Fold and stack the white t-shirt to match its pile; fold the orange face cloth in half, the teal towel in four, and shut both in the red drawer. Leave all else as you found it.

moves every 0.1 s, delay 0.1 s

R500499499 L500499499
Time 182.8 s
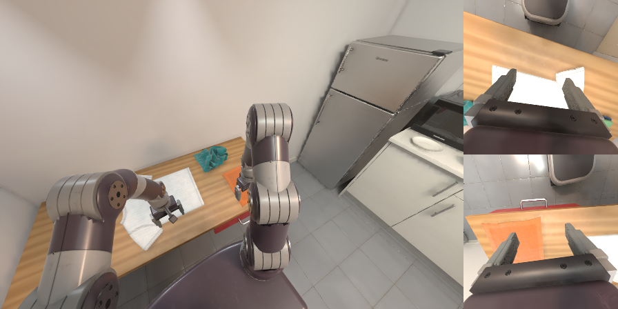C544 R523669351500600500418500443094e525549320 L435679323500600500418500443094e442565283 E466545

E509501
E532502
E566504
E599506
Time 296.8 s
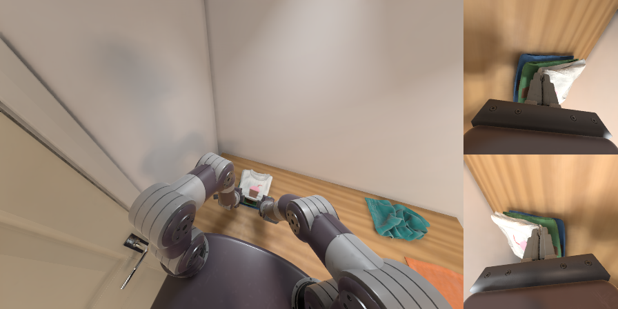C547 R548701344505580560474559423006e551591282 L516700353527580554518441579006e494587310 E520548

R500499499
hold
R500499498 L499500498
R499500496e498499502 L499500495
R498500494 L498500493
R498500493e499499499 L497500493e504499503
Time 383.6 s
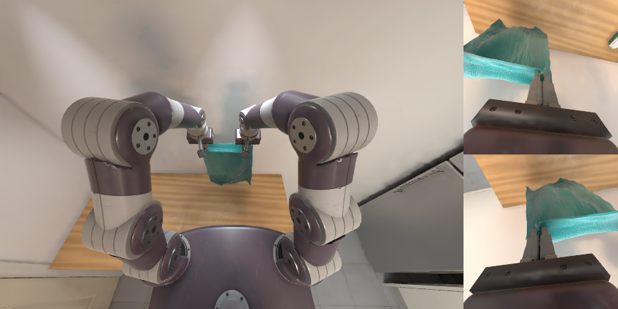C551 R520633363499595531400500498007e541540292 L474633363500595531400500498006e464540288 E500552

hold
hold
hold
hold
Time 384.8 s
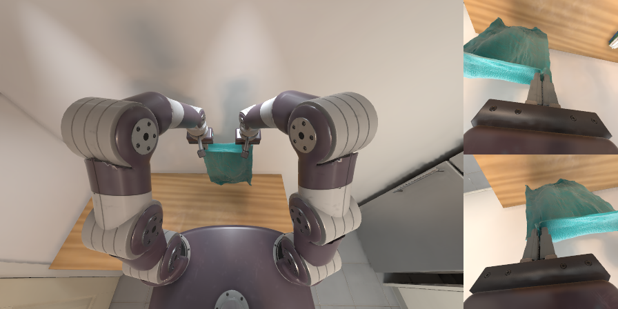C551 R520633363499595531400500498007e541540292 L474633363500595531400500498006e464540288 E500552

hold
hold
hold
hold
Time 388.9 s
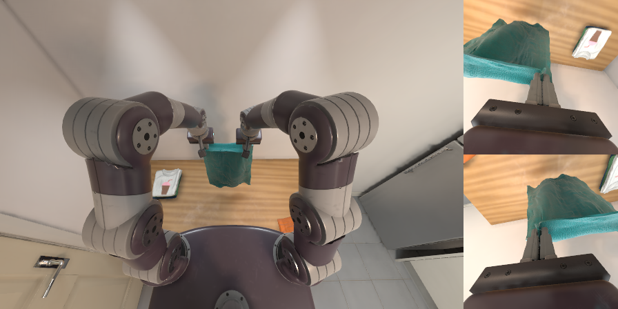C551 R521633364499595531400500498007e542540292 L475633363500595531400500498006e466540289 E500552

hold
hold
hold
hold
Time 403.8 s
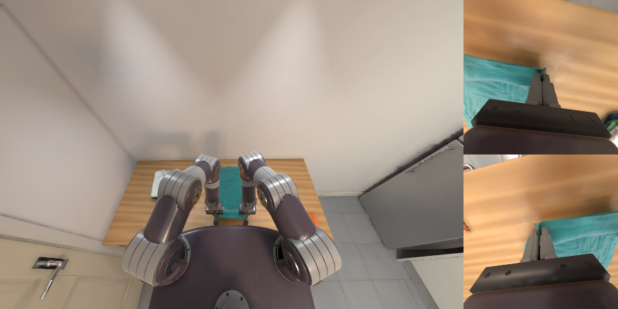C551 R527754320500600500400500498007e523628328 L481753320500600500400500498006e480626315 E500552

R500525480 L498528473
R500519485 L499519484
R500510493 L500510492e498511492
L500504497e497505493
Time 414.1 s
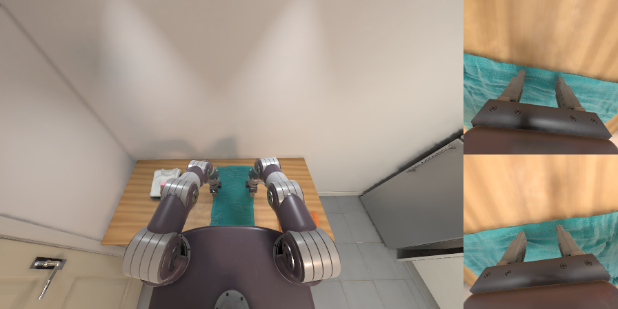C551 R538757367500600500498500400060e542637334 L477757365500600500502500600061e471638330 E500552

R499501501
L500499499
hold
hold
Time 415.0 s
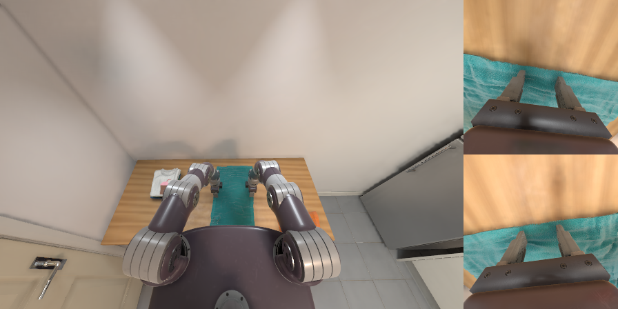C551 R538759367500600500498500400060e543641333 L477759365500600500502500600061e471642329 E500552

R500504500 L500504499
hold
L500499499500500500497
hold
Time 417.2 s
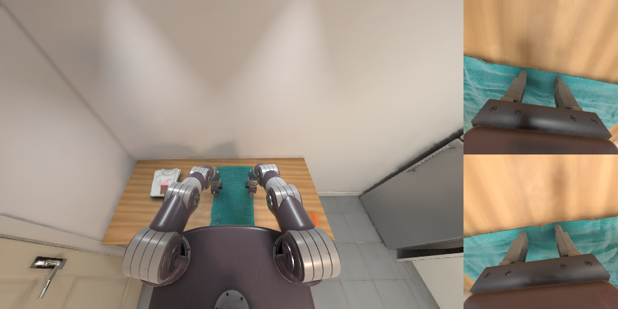C551 R538761368500600500498500400055e543644333 L477761366500600500502500600055e471645329 E500552

hold
hold
hold
R500503498500500500494 L500502498499500500494
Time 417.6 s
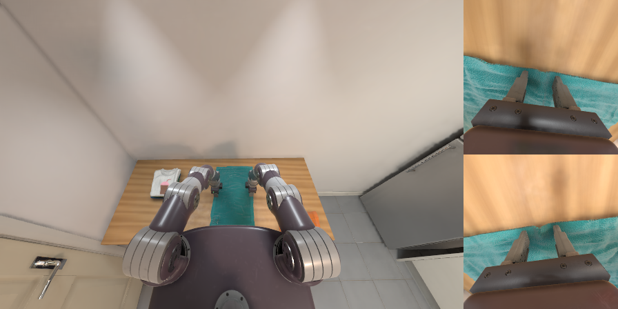C551 R538761368500600500498500400050e543644333 L477761366500600501502499600050e471645329 E500552

R500502498
hold
hold
R500502498500500500495 L500502498500500500495
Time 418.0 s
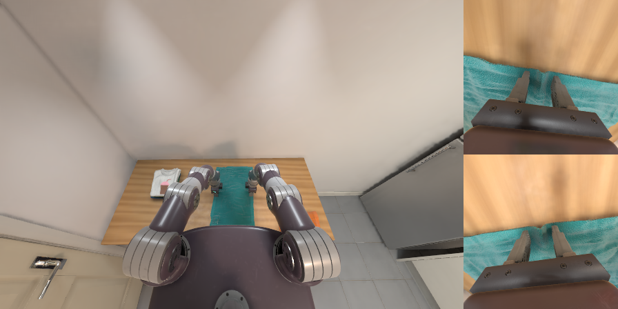C551 R538761368500600500498500400044e543644333 L477761366500600500502500600045e471645329 E500552

hold
hold
hold
R500503498500500500494 L499502498500500500494
hold
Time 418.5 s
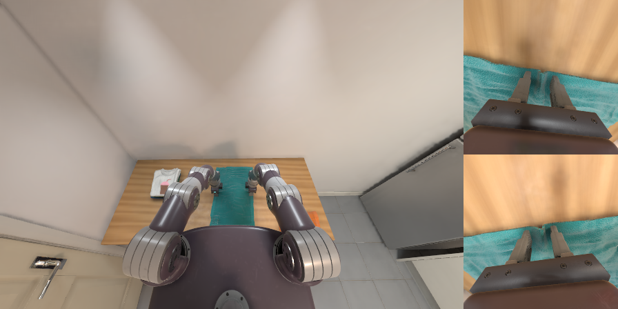C551 R538761368500600501498501400034e543644333 L477761366500600501502499600034e471645329 E500552

R500502498
hold
R500502498499500500495 L500502498499500500495
hold
hold
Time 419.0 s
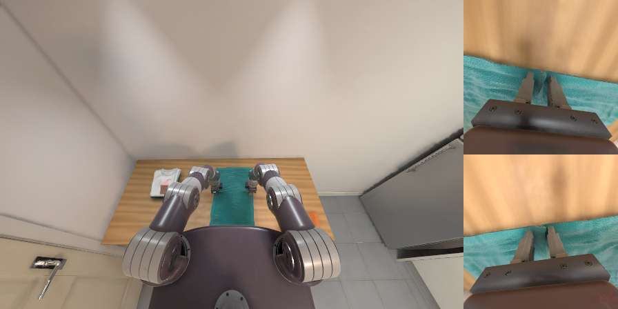C551 R538761368499600500498500400029e543644333 L477761366500600500502500600030e471645329 E500552

hold
R500503498500500500495 L499502498500500500494
hold
R500502498
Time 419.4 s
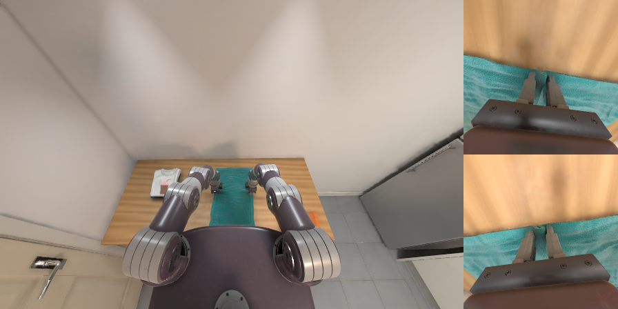C551 R538761368499600500498500400025e543644333 L477761366500600500502500600024e471645329 E500552

hold
R500502498500500500494 L500502498500500500495
hold
hold
R500503498
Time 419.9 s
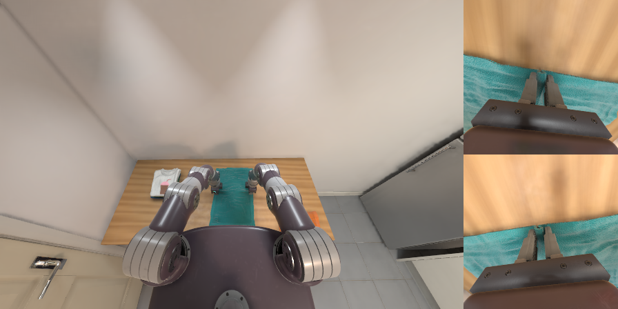C551 R538761368499600500498500400019e543644333 L477761366500600501502499600020e471645329 E500552

R500503498500500500494 L499502497499500500494
R500502498
hold
hold
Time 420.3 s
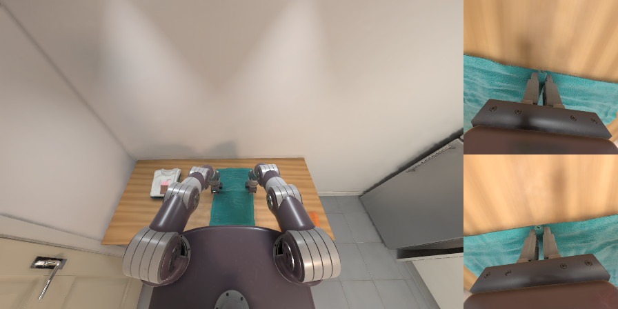C551 R538761368499600500498500400015e543644333 L477761366500600500502500600015e471645329 E500552

R500502498500500500492 L500502498500500500493
R500502498500500500492 L500502498500500500493
R500502498500500500494 L500503497500500500495
R500502498499500500494 L500502497500500500495
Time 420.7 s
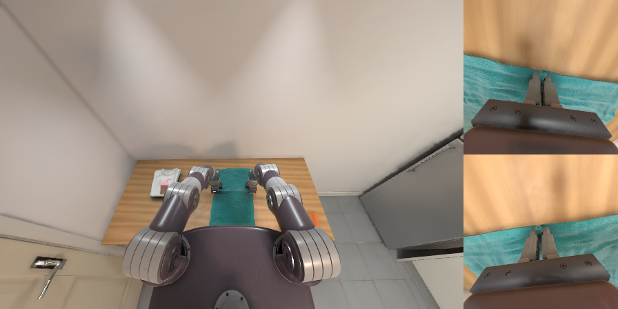C551 R538761368499600501498501400011e543644333 L477761366500600501502499600010e471645329 E500552

R500503497499500500494 L500502497499500500495
hold
R500502497
hold
hold
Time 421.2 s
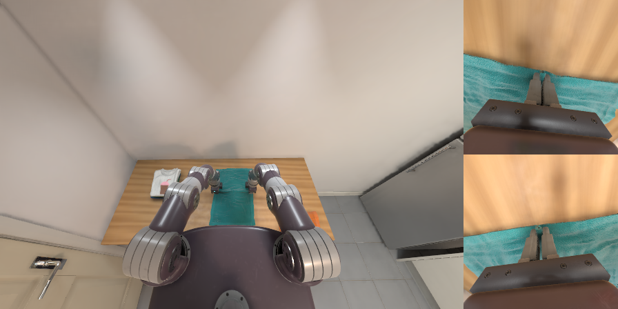C551 R538761368499600500498500400011e543644333 L477761366500600500502500600007e471645329 E500552

hold
R501495498 L499496498
R501488498 L499488498
R501481499 L500481499
R500476500 L501476501
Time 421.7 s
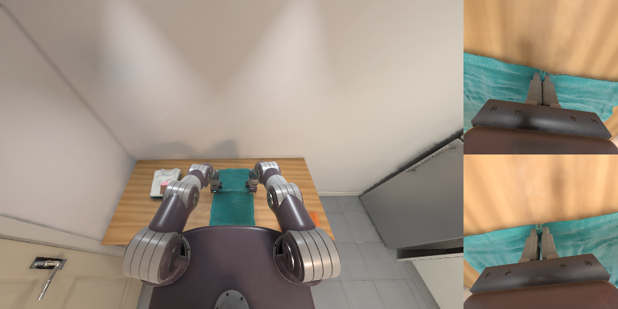C551 R538757367499600500498500400011e543638334 L477757365500600500501500600007e471639330 E500552

R500474499 L500474500
R501474500 L500474500
R501475500500499500500 L500475501
R501475500 L500475500500499500500
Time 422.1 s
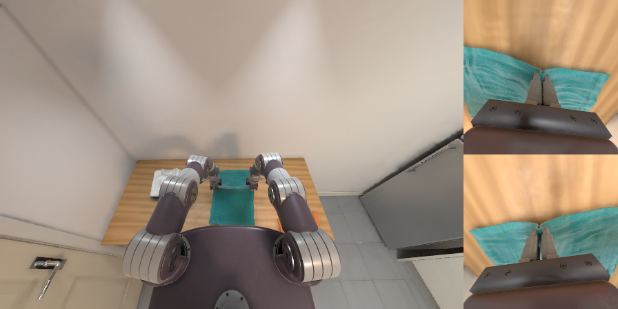C551 R539746368499600500499500400011e543626337 L477746366500600500502500600007e471628333 E500552

R500475500 L500475501
R500475500 L500475501
R501475500 L500475501
R501475501 L500475501
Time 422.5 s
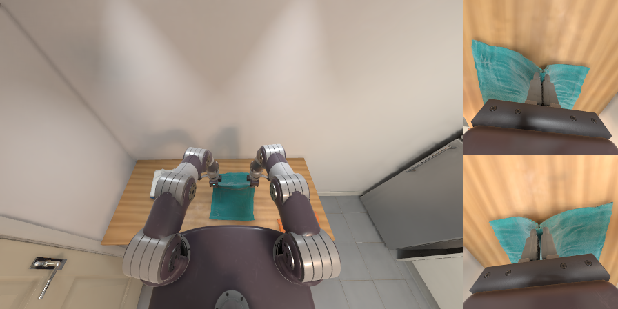C551 R539736368499600500499500400011e543615338 L477736367500600500501500600007e472617333 E500552

R501475502 L501475502
R502475503500499499500 L501475504
R502476505 L502476506
R503477506 L502477507
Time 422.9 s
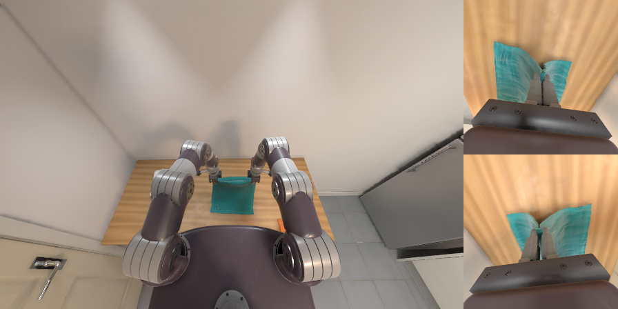C551 R540726370500600501500501400011e543606338 L478726369500600500501500600007e472608334 E500552

R503477508 L503477508500499500500
R504477509 L503477509
R504478511 L504478511
R504480512499499500500 L504479512
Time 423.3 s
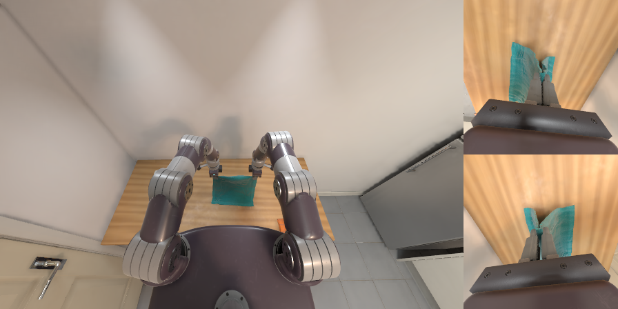C551 R541716374500600500500500400011e545599337 L479716373500600500500500600007e472602333 E500552

R504480513 L504480513
R505480513 L504481514
R505481514 L505481515500499500500
R505481514 L505481514
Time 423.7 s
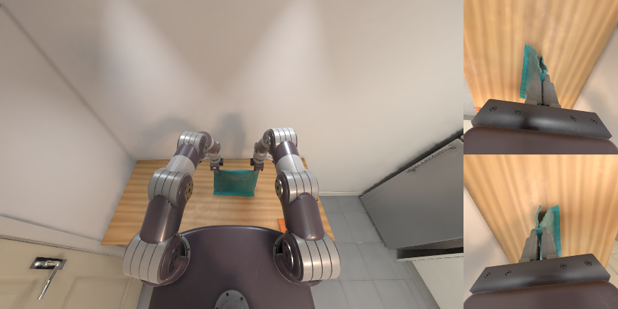C551 R543708380500600499501499400011e546596337 L481708379500600500499500600007e472599333 E500552

R505481514 L505481514
R505481513501499500500 L504481513
R504484511 L503484511
R503487508 L503488508
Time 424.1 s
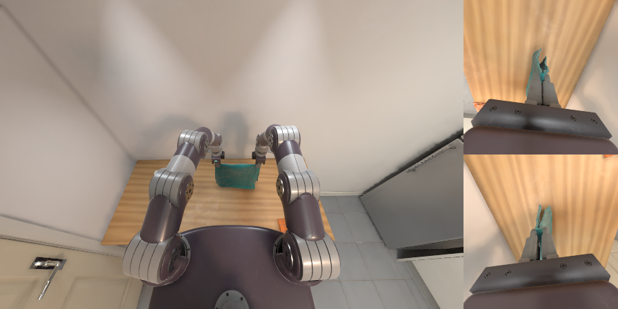C551 R545701386500600500502500400011e548594337 L482701385500600500499500600007e473597333 E500552

R502493503 L502493504
hold
hold
hold
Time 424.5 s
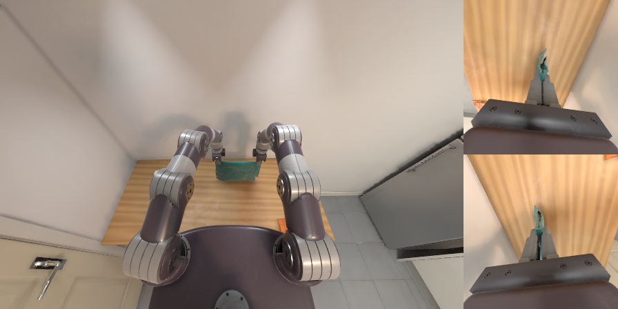C551 R546699387500600500502500400011e548593337 L483699387500600500499500600007e473597333 E500552

hold
hold
R499499499 L499500498
hold
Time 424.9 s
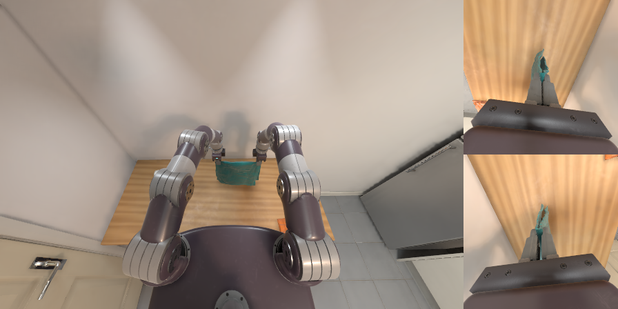C551 R545699387500600500502500400011e548593337 L483699387500600500499500600007e473597334 E500552

hold
hold
hold
hold
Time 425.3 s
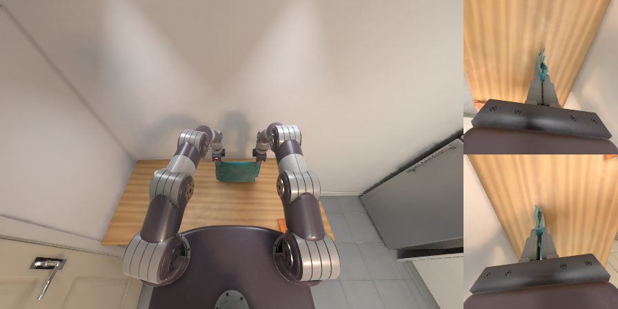C551 R545699387500600500502500400011e548593337 L483700386500600500499500600007e473597333 E500552

hold
hold
hold
hold
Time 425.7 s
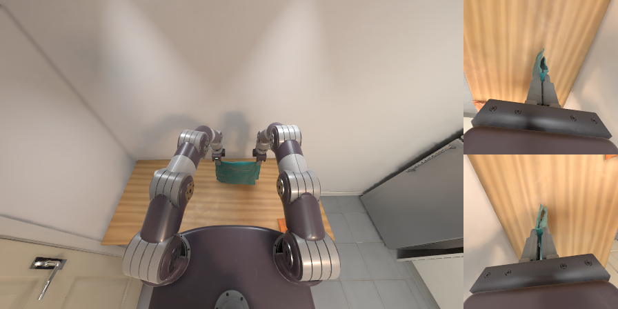C551 R545699387500600500502500400011e548593337 L483700386500600500499500600007e473597334 E500552

hold
hold
hold
hold
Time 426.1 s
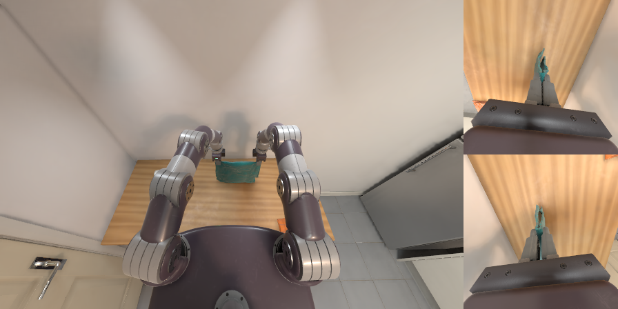C551 R545699387500600500502500400011e548593337 L483700386500600500499500600007e473597334 E500552

hold
hold
hold
hold
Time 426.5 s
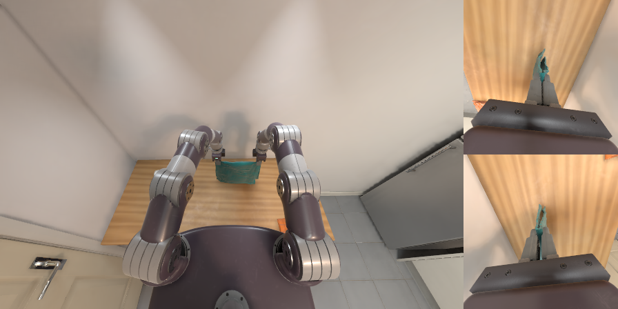C551 R545699387500600500502500400011e548593337 L483700386500600500499500600007e473597334 E500552

hold
hold
hold
hold
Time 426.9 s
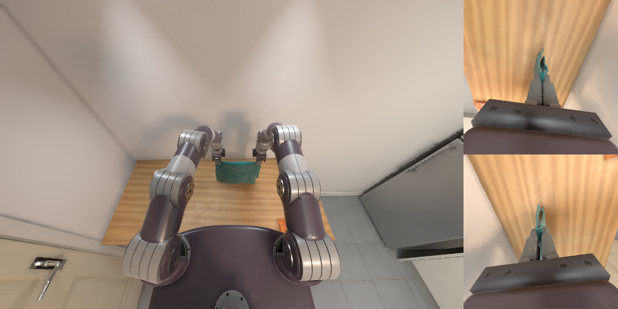C551 R545699387500600500502500400011e548593337 L483700386500600500499500600007e473597334 E500552

hold
hold
hold
hold
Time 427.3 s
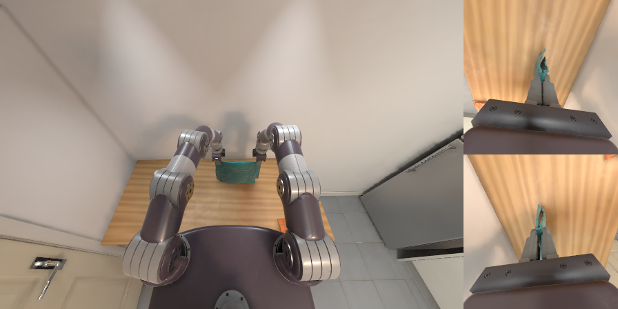C551 R545699387500600500502500400011e548593337 L483700386500600500499500600007e473597334 E500552

hold
hold
hold
hold
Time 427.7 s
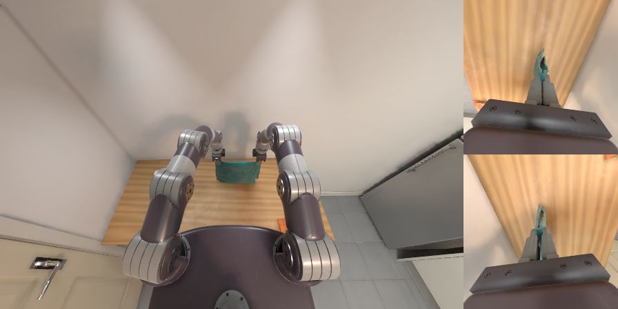C551 R545699387500600500502500400011e548593337 L483700386500600500499500600007e473597334 E500552

hold
hold
hold
hold
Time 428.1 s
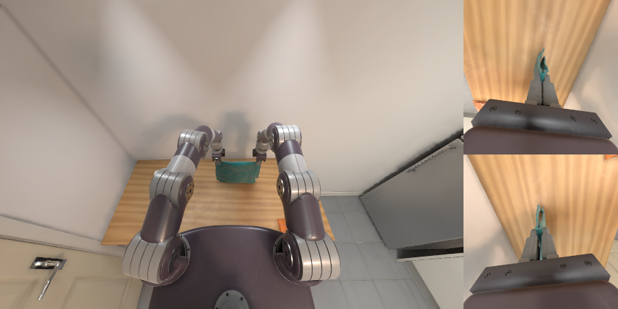C551 R545699387500600500502500400011e548593337 L483700386500600500499500600007e473597334 E500552

hold
hold
hold
R499502498 L499502498
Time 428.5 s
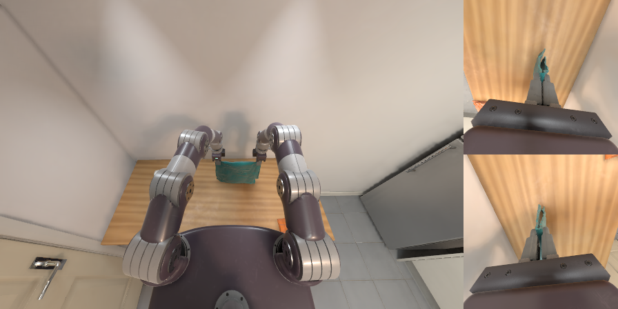C551 R545699387500600500502500400011e548593337 L483700386500600500499500600007e473597334 E500552

R499506497502500500500 L499505497502500500500
R500509496503500500500 L499509496503500500500
R500511494504500500500 L500511495504500499500
R499511493504500500500 L500511493504499499500
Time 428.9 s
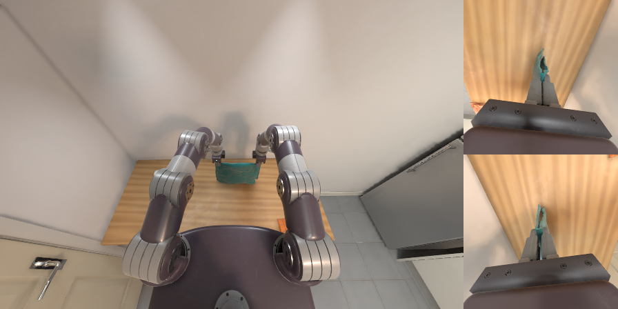C551 R545703386500600504501504400011e548594337 L483704385501600503499497600007e473598333 E500552

R499511492504500500500 L499510492504499499500
R499509489504500500500 L498509490504500499500
R498507488504500500500 L498508487504500499500
R498506486504500500500 L498505486504500499500
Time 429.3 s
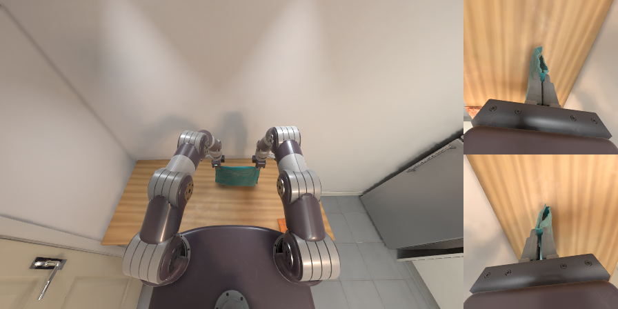C551 R545708383500600509501509400011e548594336 L482708382502600509498491600007e473597332 E500552

R498505486504499500500 L498505486504500499500
R498505486504499501500 L498505486504500500500
R497504486504500501500 L498504486504500500500
R498504488 L498503488503500499500
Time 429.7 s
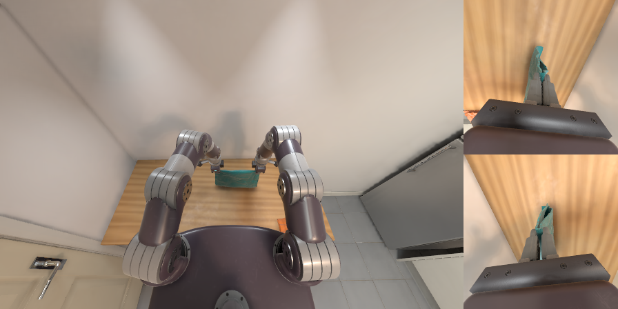C551 R544710378499599515502515401011e547592336 L482710376502599515498485599007e473595331 E500552

R498502491502500500500 L499502491502500499500
R499501495 L499501495
hold
hold
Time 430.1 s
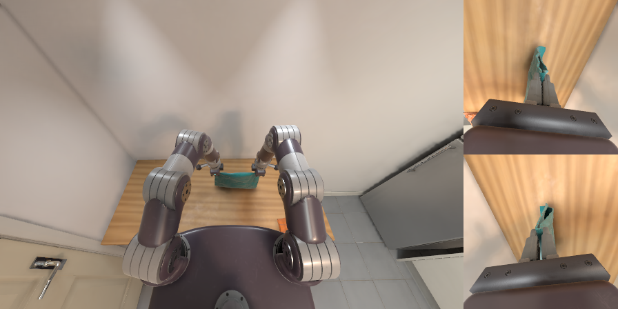C551 R544711375499599517502517401011e547592335 L482711374503599516498484599007e473594330 E500552

hold
L500499499
hold
L500499499501500500500
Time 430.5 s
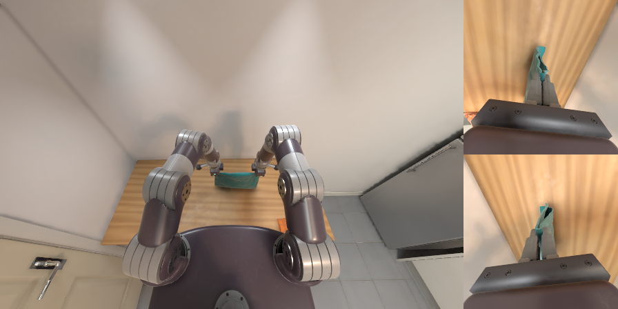C551 R544711375499599517502517401011e547592335 L482711374503599516498484599007e473594330 E500552

hold
hold
hold
R499497500499500500500 L499497500499500500500
R499496502498500500500 L498496502497500501500
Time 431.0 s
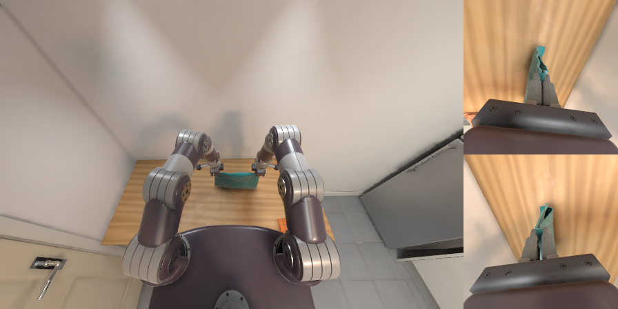C551 R544711376499599516502516401011e547592335 L482711374503599516498484599007e473594330 E500552

R498496504496500499500 L498496505496500501500
R497496506495500499500 L497497506495500501500
R496497507494500500500 L496498507495500501500
R495498508495500500500 L495499507495500501500
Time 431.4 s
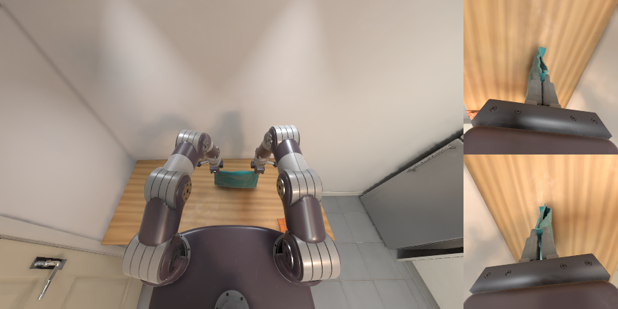C551 R543710378499600510502510400011e546593336 L480710377502600509498491600007e472596332 E500552

R495500507495500500500 L495499508495500501500
R496499507495500500500 L495499507495500501500
R497499505495500500500 L496499505496500501500
R497498504 L498498504497500501500
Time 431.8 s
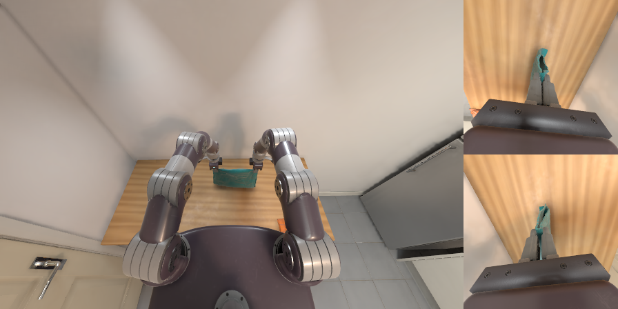C551 R541710382500600501502501400011e545598337 L478710381500600501498499600007e471600333 E500552

R498499501499500500500 L499498502
hold
hold
hold
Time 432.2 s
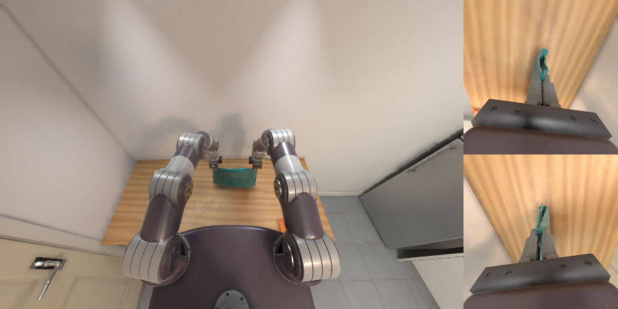C551 R540710382500600501502501400011e545598337 L478710381500600501498499600007e471601334 E500552

hold
hold
hold
hold
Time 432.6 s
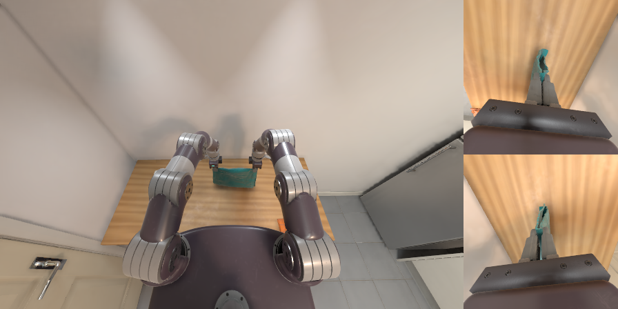C551 R540710382500600501502501400011e545598337 L478710381500600501498499600007e471601334 E500552

hold
hold
hold
hold
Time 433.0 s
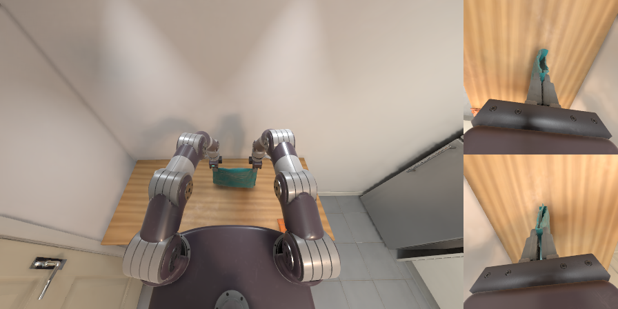C551 R540710382500600501502501400011e545598337 L478710381500600501498499600007e471601334 E500552

hold
hold
hold
hold
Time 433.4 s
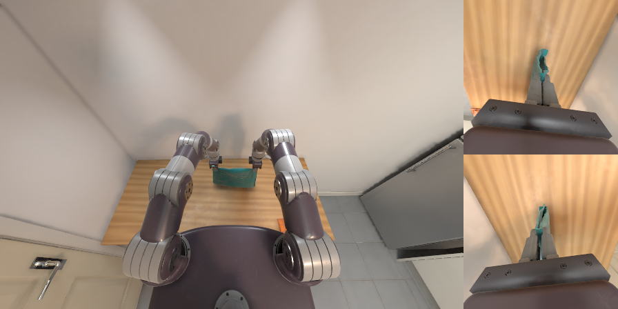C551 R540710382500600501502501400011e545598337 L478710381500600501498499600007e471601334 E500552

hold
hold
hold
hold
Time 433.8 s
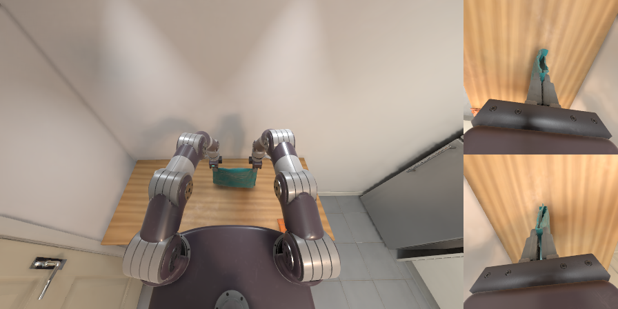C551 R540710382500600501502501400011e545598337 L478710381500600501498499600007e471601334 E500552

hold
hold
hold
R500499502499500499500
R500499505 L500499500
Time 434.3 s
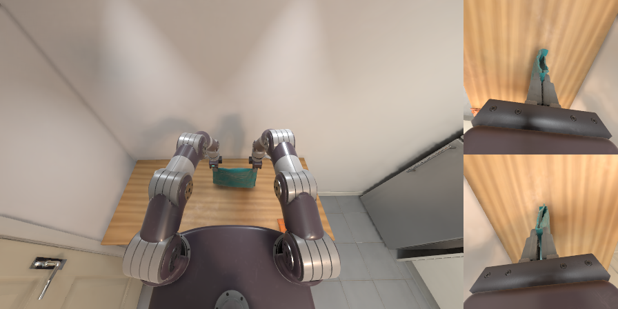C551 R540710383500600500502500400011e545599338 L478710381500600501498499600007e471601334 E500552

R499499508
R499499509 L500499501499500499500
R499499508
R500499506
